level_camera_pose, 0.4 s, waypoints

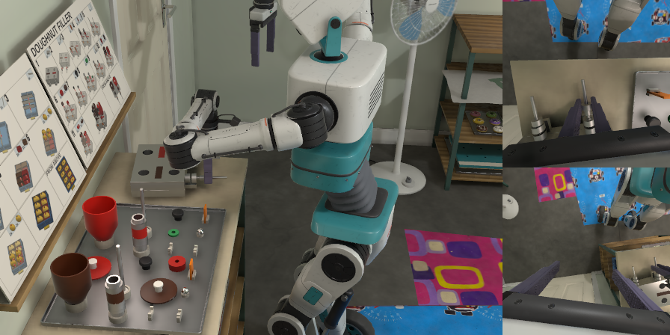R 44 830 2086, 0 100 0, -37 0 -93, 128. L -125 1087 1731, -1 100 -1, 4 -1 -100, 23. Base. Camera 1128, 0 52 85, 100 -1 0
R511708772500600500463500407128 L469772683499600499504499400023 B500500500

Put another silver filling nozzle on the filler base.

L466772683500600499503499400000
